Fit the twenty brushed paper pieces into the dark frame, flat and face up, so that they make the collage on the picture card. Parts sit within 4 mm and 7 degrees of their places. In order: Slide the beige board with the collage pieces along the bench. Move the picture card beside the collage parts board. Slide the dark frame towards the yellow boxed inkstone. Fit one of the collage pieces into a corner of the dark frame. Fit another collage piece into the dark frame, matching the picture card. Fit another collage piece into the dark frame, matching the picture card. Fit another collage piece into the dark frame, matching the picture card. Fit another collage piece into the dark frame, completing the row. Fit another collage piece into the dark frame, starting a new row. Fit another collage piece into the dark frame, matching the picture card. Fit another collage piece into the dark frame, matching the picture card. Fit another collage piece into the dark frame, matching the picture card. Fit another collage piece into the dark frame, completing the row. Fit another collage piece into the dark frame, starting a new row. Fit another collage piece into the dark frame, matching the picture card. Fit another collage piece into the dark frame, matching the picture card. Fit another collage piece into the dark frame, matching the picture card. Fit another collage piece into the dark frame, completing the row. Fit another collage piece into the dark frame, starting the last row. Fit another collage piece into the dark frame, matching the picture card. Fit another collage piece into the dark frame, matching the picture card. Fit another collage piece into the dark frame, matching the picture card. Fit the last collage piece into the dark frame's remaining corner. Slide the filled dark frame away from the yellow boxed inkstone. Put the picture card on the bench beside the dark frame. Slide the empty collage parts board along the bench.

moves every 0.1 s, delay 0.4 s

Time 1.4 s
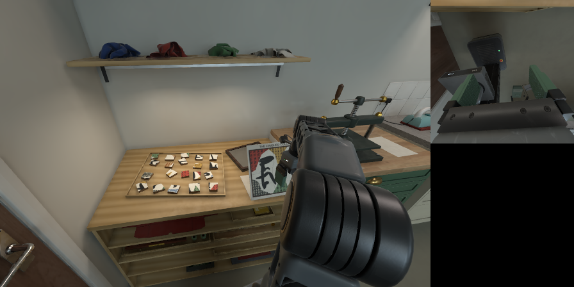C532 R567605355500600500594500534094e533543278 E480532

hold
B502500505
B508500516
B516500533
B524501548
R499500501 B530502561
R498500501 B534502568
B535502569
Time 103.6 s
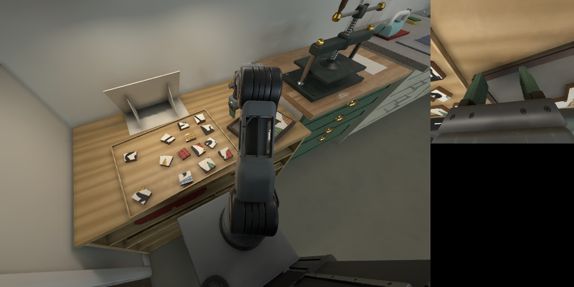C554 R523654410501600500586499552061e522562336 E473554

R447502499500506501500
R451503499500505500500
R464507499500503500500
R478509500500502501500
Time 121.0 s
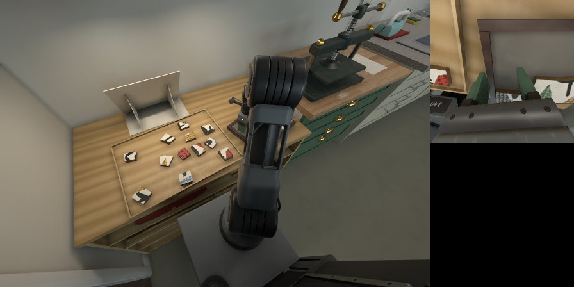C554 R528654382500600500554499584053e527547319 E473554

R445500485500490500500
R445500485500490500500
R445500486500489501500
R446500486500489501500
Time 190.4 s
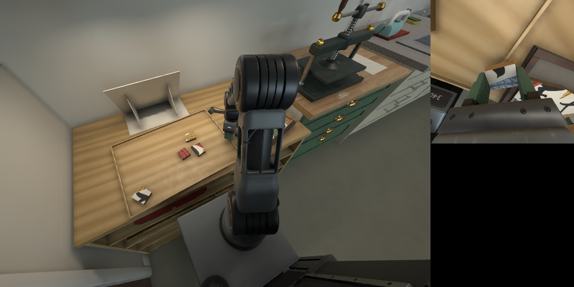C554 R523654381500600499516501599052e523546317 E473554

R536501539501479499500
R536501540501479500500
R537501540500479500500
R536500540500480500500
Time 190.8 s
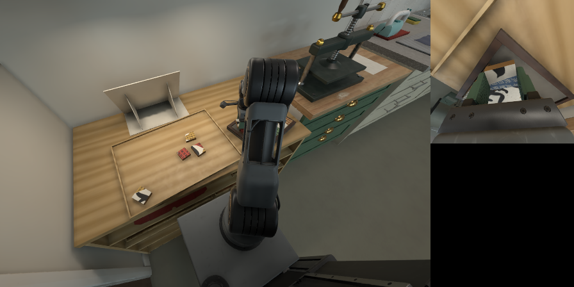C554 R537654396500600499489501599052e530554328 E473554

R535500539501480500500
R534502538501480499500
R531504535501482499500
R523507526501487500500
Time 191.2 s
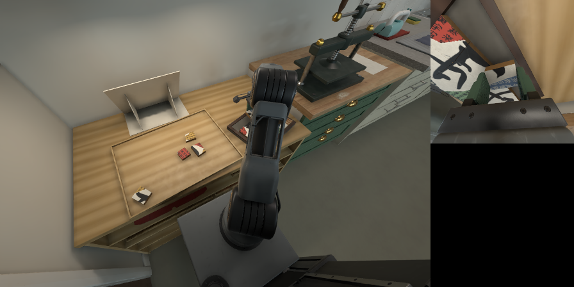C554 R553654414499600499459501591052e537567339 E473554

R515509516501492500500
R507506508500496499500
hold
R499500501
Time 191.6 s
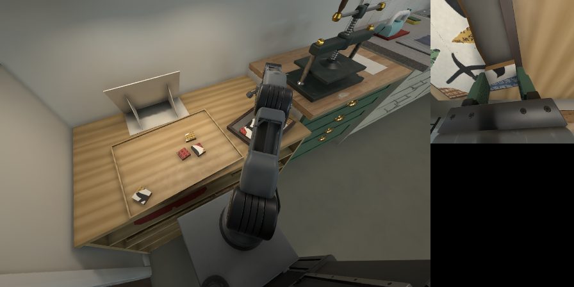C554 R566656428499600500436500577052e544586348 E473554

R499500500501500500500
hold
hold
R500503500
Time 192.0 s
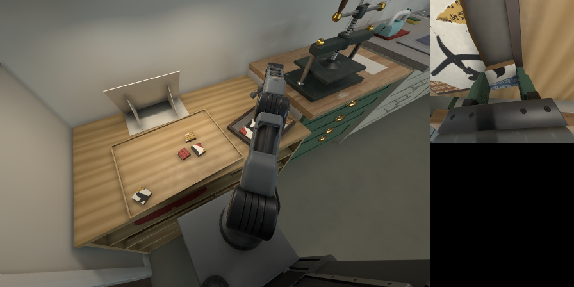C554 R568657430500600500434501575052e545592350 E473554

R500506501
R501506500
R502504500
R502503499
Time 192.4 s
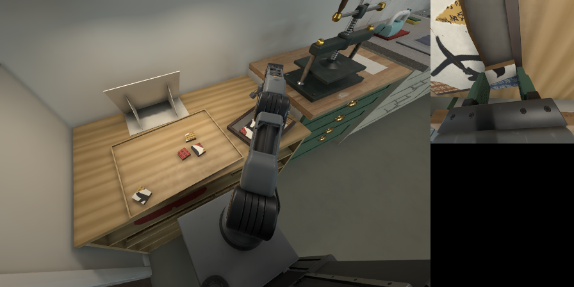C554 R568657430500600500434500575052e545591349 E473554

R501504500
R501502501
R501501502
hold
